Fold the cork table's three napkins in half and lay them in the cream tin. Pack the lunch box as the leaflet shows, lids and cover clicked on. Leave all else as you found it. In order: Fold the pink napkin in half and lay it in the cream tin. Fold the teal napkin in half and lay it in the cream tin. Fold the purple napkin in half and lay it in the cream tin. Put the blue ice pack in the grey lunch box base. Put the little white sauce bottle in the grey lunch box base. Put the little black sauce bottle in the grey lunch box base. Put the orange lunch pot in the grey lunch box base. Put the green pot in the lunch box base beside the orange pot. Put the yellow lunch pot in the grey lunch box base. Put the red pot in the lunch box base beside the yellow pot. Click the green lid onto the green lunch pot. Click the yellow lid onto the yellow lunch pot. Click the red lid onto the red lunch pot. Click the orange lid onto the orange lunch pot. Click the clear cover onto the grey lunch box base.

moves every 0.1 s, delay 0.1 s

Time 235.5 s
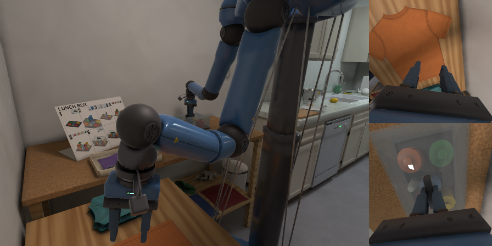C517 R513608641500600500444500583016e541550566 L477588335488599499401488489047e536557390

hold
R500502500
R500503500
R500504500
R500505500
R500506500
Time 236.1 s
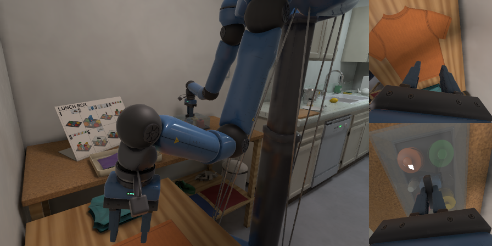C517 R513608641500600500444500583016e541549566 L477588335488599499401488489047e536557390

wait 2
R500507500
hold
R500509499
R500510499
hold
R500511500
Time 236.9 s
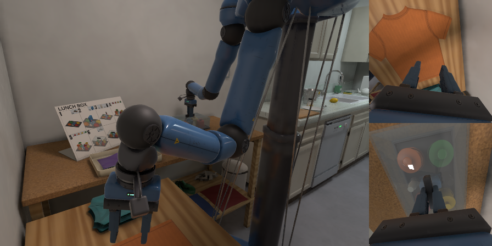C517 R513608641500600500444500583016e541549566 L477589334488599499401488489047e536557390

hold
hold
R500512499
hold
R500514499
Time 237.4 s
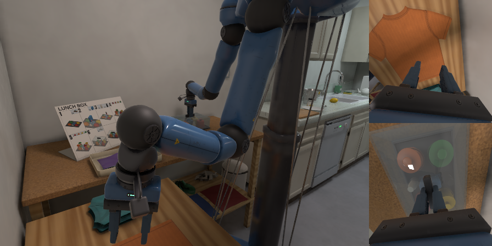C517 R514608641500600500444500583016e541549567 L477589334488599499401488489047e536557390

R500514499
hold
R500515499
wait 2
R500513499
R500511499
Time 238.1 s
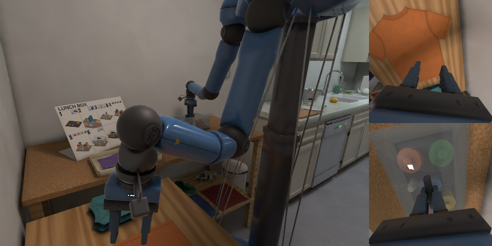C517 R514608641500600500444500583016e541549567 L477589334488599499401488489047e536557390

R500508499
R500505499
R500502499
R500499499
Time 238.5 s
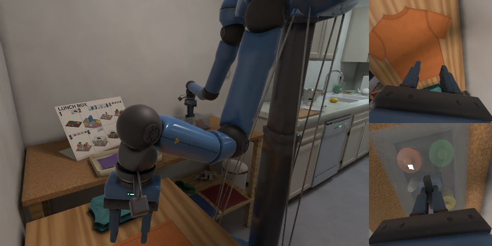C517 R514608641500600500444500583016e541550566 L477588335488599499401488489047e536557390

R500497499
R500495499
hold
hold
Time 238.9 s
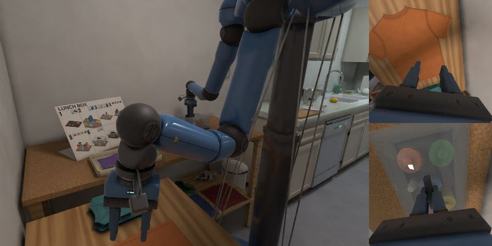C517 R514608641500600500444500583016e541550565 L477588335488599498401488489047e536557390

R500496500
R500497500
R500498500
R500499500
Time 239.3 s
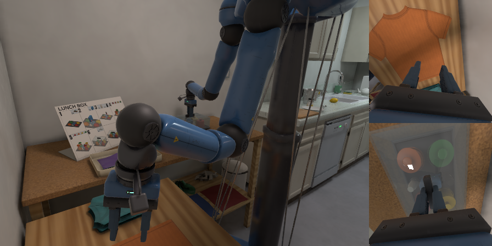C517 R513608641500600499444501583016e541550566 L477588335488599498401488489047e536557390

hold
hold
R500499500500500500527
hold
hold
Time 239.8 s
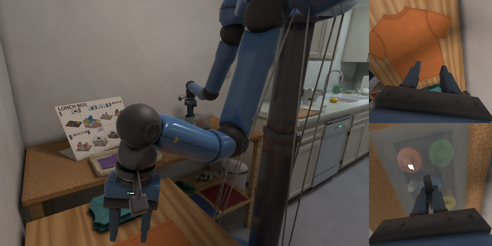C517 R514608641500600500444500583016e541550566 L477588335488599499401488489047e536557390

hold
hold
hold
hold
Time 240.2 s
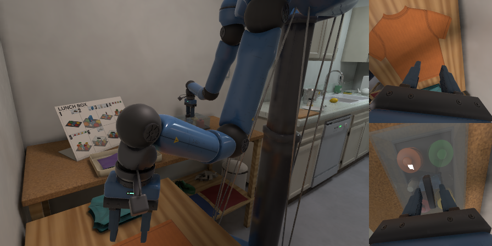C517 R513608641500600500444500583043e541550566 L477588335488599499401488489047e536557390

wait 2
R500491499500500500506
R500480499500499500521
R498474496501496498500
R496473491502493497534
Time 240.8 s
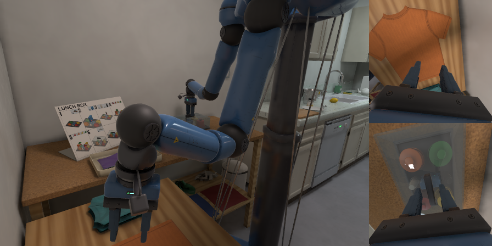C517 R513604641500600500443500582043e541550566 L477588335488599498401488489047e536557390

R493477485503490496500
R490483481504488495524
R491487480505488495500
R493490480505488496505
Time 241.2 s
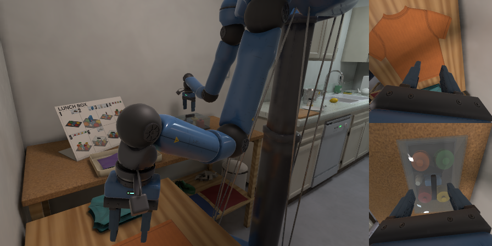C517 R510594635506600505432500573080e540552560 L477588335488599498401488489047e536557390

R495492480504488497500
R495493480504488497504
R495494480505488496500
R496495479505487496504
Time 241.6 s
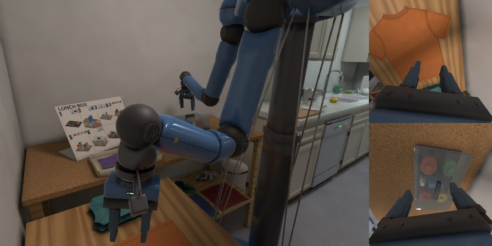C517 R508590625509599514420499560089e540556551 L477588335488599498401488489047e536557390

R496496479505487496500
R496496479505488496500
R497497479505488497500
R498498480505488498500
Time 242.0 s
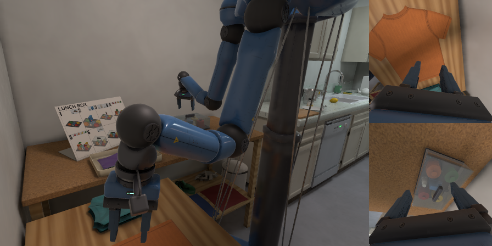C517 R506588616511596525409500543093e543560541 L477588335488599498401488489047e536557390

R498498480506488498500
R498498479507488498500
R498499478506488498500
R498499479506489499500
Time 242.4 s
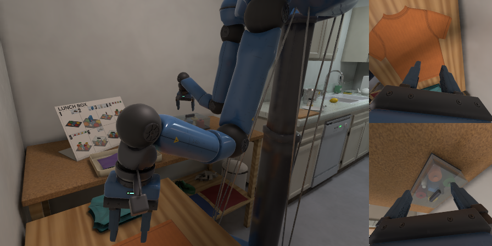C517 R505587607509593536403500525093e549562531 L477588335488599498401488489047e536557390

R499499484505491499500
R500500489503494499500
R500500495
R500500499500499500500
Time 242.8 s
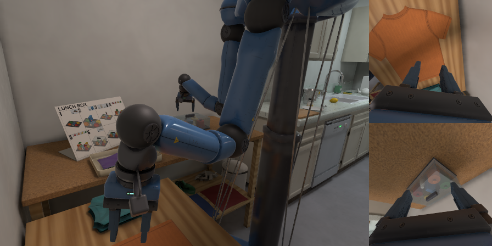C517 R505586599505590543401500511093e556563523 L477588335488599499401488489047e536557390

hold
hold
hold
hold
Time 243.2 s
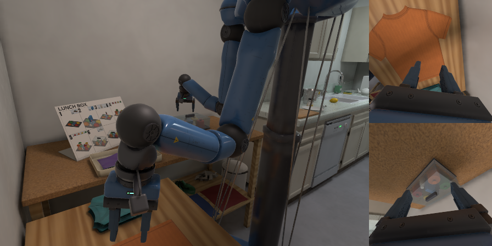C517 R505586599505590543401500510093e556563523 L477588335488599498401488489047e536557390

hold
hold
hold
hold
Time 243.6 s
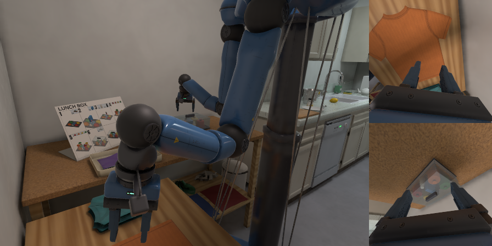C517 R505586599505590543401500510093e556563523 L477588335488599499401488489047e536557390

hold
hold
hold
hold
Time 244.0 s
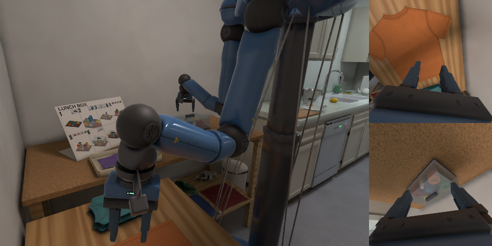C517 R505586599505590543401500510093e556563523 L477588335488599499401488489047e536557390

done
